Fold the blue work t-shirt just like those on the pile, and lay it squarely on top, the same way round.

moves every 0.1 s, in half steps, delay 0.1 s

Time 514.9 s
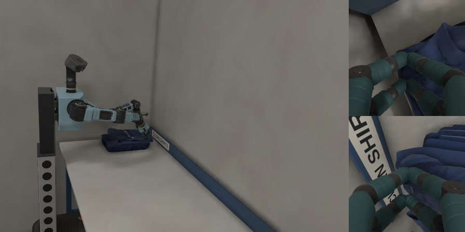C516 R467710831536579550418552478000t519498632i519507632m481504632r481494632e421646734 L446710880521596521505520402000t518505630i519495630m481494631r481504631e373672825

Lt500492496i500515492m500516491r500484491
R497498497 Lt500498499i500504498m500506497r500494497
Lt500501500i500501499m500503498r500497498
Lm500503498r500497498
Lm500503498
R495494493499500503500t500524484i500463473m500464472r500535474 L499496496
R490484487495500504500t500501499i500486493m500487493r500513494 L498494494500504500500
R483474479491498506500t500461505i500532505m500534505r500467505 L497490493502506499500r500497498
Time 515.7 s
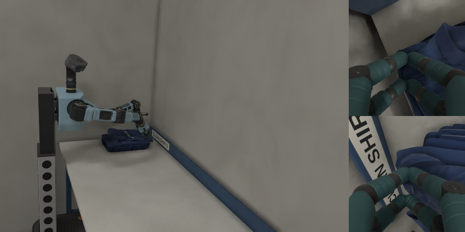C516 R466710831536579550417552478000t519498632i519507632m481504632r481494632e421646734 L446710880521596521505520402000t518507630i519494630m481493630r481506631e373672825

R479468474490498506500t500444501i500553501m500556501r500445501 L496490491503510501500t500498499
R476464471488498509500t500447498i500558498m500559498r500443498 L498488490503510501500
R476464471487498510500t500468494m500540494r500462494 L499488492503510501500i500503499
R476464471487498510500t500486496 L499488492502510499500
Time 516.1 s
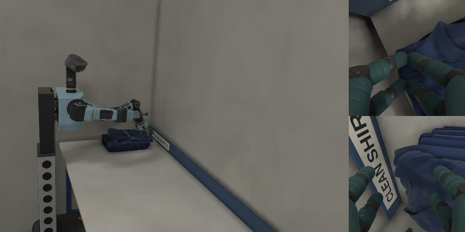C516 R464705828533582546416548475083t519448635i519548636m481547636r481452636e424643731 L446709880522595521500521402000t518507630i519494630m481493630r481506630e372672824

R474464474487498510500 L497488493502510499500
R476464473487498510500 L497488493502510499500
R476464473487498510500i500501500 L497488493503510501500
R476464471485498510500 L496490491503510501500
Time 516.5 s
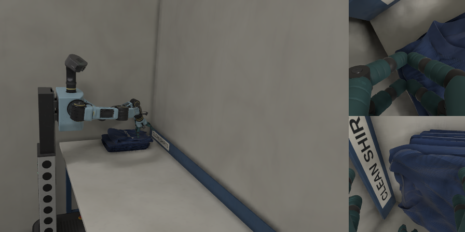C516 R460700824529587541414542471112t519434631i519565631m481566631r481435631e427638728 L446707879523595520495522403000t518507630i519494630m481493630r481506630e372673824

R476464471485498510500 L496488491503510501500
R476464471487498510500 L498488490504510500500
R476464473487498510500 L499488492504510500500
R476464473487498510500 L499490492503510501500
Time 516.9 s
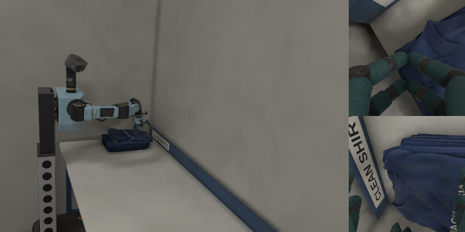C516 R457694820524591534412535467112t519434631i519566631m481566631r481435631e428635726 L446706878524595521489524403000t518507630i519494630m481493630r481506630e372673824

R476464473487498510500 L497488493502510499500
R476464473487498510500 L497488493502510499500
R476464473487498510500 L497488493503510501500
R476464473487498510500 L497488493503510501500
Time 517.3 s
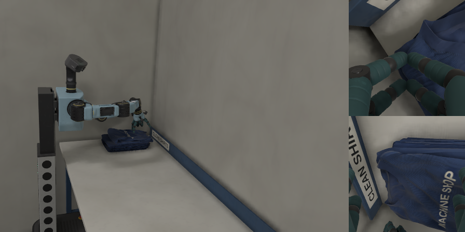C516 R453689816519594528411528464112t519434631i519566631m481566631r481435631e429631725 L446704877525595521484525404000t518507630i519494630m481493630r481506630e371674823

R476464473485498510500 L497488493503510501500
R476464473485498510500 L496488491503510501500
R476464473487498510500 L496488491503510501500t500498500
R474466472487498510500 L499488492502510499500
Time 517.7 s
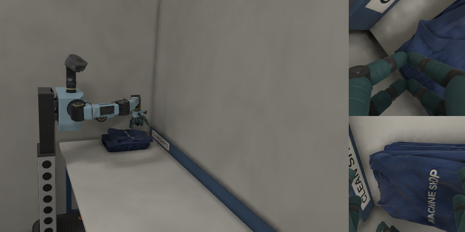C516 R449683812513597521410521461112t519434631i519566631m481566631r481435631e429628725 L445703876525595521479526406000t518507630i519494630m481493630r481506630e371674823

R476466471487498510500 L499488492502510499500
R476464473486500508500 L499490492502510499500
R476466473486498508500 L497490493503510501500
R476466473487498510500 L497490493503510501500
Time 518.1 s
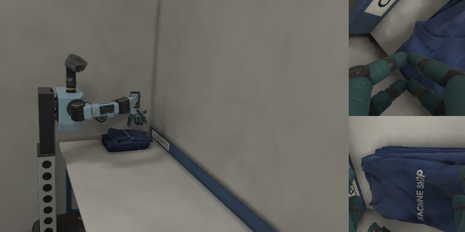C516 R446678808509599514410514459112t519434631i519566631m481566631r481435631e429625724 L446701875526594520473527408000t518507631i519494631m481493630r481506630e371675823

R476466473487498510500 L497488493503510501500t500498499
R476464473487498510500 L496488491503510501500i500504499
R476464473487498510500 L496488491503510501500
R477468475487498510500 L497490493503510501500i500504498
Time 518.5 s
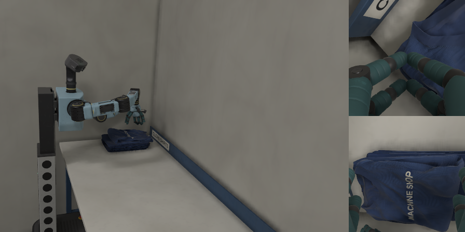C516 R442673804504600507410506458112t519434631i519566631m481566631r481435631e429622724 L445700874527594520468528410000t518507631i519493631m481493630r481506630e371675823

R484478482 L498492494502506499500
hold
hold
hold
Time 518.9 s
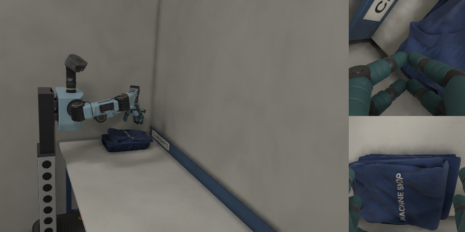C516 R439669801500600501410500457112t519434631i519566631m481566631r481435631e428620724 L445699873528594520464529411000t518507631i519494630m481493630r481506630e370675823

hold
hold
hold
R496498495
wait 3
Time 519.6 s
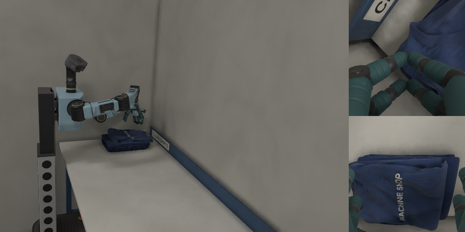C516 R439669800500600501410500457112t519434631i519566631m481566631r481435631e428620724 L445699873528594520464529411000t518507631i519494630m481493630r481506630e370675823

hold
Re498492505
hold
R499500498e499490503 Lm500503499e499488498
Re501490502 L499500498e497484499
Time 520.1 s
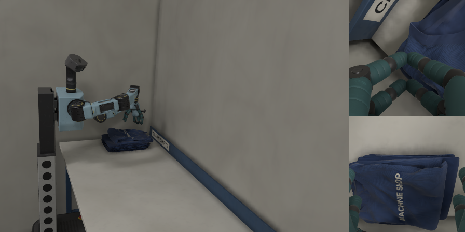C516 R439669800499600501410500457112t519434631i519566631m481566631r481435631e428619724 L445699873528594520464529411000t518507631i519494630m481493630r481506630e370675823

Re503486501 Le497478497
R499500496e503484501 Li500503499e494474496
Re503480501 Le492470497
Re504478500 Le492466497
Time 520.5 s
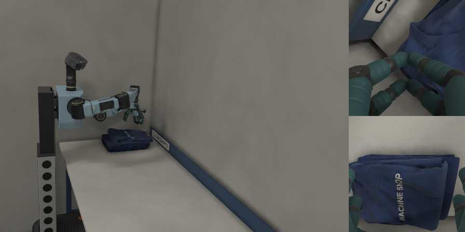C516 R439669801500600501410500457112t519434631i519566631m481566631r481435631e428617724 L445699873528594520464529411000t518507631i519494630m481493630r481506630e370673823

Re503476501 L497500497e490462495
Re503474501 Le490458495
R499500496e503472501 Le490454495
Re501472502 Le492452497
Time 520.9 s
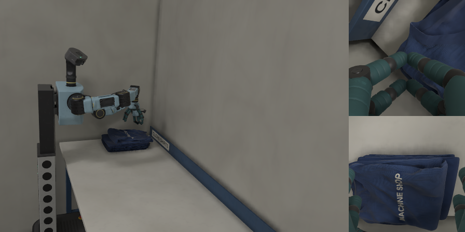C516 R439669800499600500410500457112t519434631i519566631m481566631r481435631e429613724 L445699873528594520464529411000t518507630i519494631m481493630r481506630e368667822

Re501472504 Le493450498
Re500472504 Le493450498
Re500472504 Le493450498
Re498472505 Le496448500
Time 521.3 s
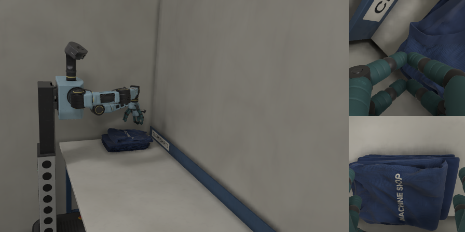C516 R439669800499600500410500457112t519434631i519566631m481566631r481435631e429608724 L445699873528594520464529411000t518507630i519494631m481493630r481506630e366660821

Re498472505 Le496446501
Re496472506 Le498446501
Re496476506 L499496496e499450503
Re496480506 Le501456502
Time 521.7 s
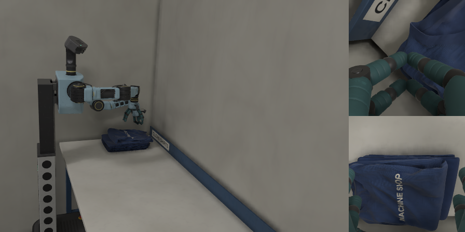C516 R439669800499600500410500457112t519434631i519566631m481566631r481435631e429604724 L445699873528594520464529411000t518507630i519494631m481493630r481506630e365652821

R497496497e496482506 L497496497e501462502
Re496486506 Le501468504
hold
R499496498
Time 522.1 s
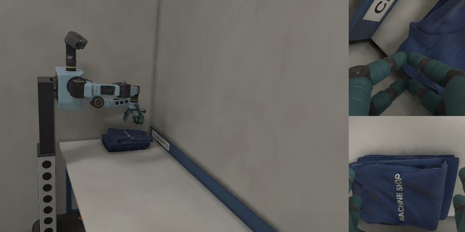C516 R439669800499600500410500457112t519434631i519566631m481566631r481435631e429600725 L445699873528594520464529411000t518507630i519494631m481493630r481506630e365646821

hold
L499496498
hold
hold
Li500504498
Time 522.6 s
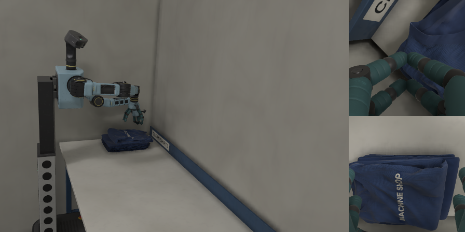C516 R439669800500600501410500457112t519434631i519566631m481566631r481435631e429600725 L445699873528594520464529411000t518507630i519494631m481493630r481506630e365645821

hold
R497500497t500503500i500496500m500497500r500504500 L497496497
R490504495t500512500i500488500m500488500r500512500 L485496489503506501500t500503500i500498500m500498500r500502500
R479512495501500497500t500512500i500488500r500512500 L468496478504512505500t500514501i500486501m500485501r500515501
R468518495t500511500i500489500m500489500r500511500 L456498470505518507500t500523501i500476501m500475501r500526501
R462520496503500497500t500511500i500489500m500490500r500511500 L448498467506520509500t500521500i500477500m500477500r500524500
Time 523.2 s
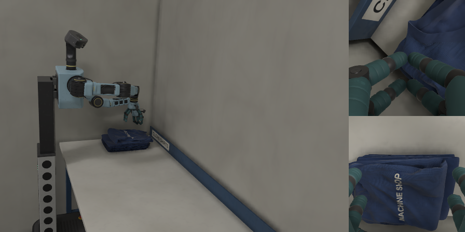C516 R438669800500600501410500457096t519444631i519557631m481557632r481444632e429600725 L444698872528594520462530412004t518511631i519491631m481490631r481509630e363647820

R462522496503500497500t500511500i500489500m500490500r500511500 L446498466504520509500i500485500r500516500
R462522496t500511500i500489500m500490500r500511500 L446498466504520511500m500494500r500506500
R464522495501502497500t500511500i500489500m500490500r500511500 L446500466504522511500
R464522495503500497500t500511500i500489500m500490500r500511500 L448500467504522511500i500499500
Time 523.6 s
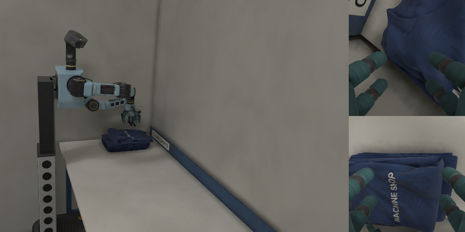C516 R432673800502600502410502457071t519457631i519544631m481546632r481456631e429601724 L435698867526595520451530418046t518531631i519469631m481468631r481532631e356653816

R462522496t500511500i500489500m500490500r500511500 L446500467506522509500m500501500
R464522495503500497500t500505500i500495500m500489500r500505500 L446498466506522509500t500499500
R462522496t500504500i500495500m500495500r500505500 L446498466504520511500r500499500
R462522496i500496500m500495500r500504500 L446498466504520511500m500501500
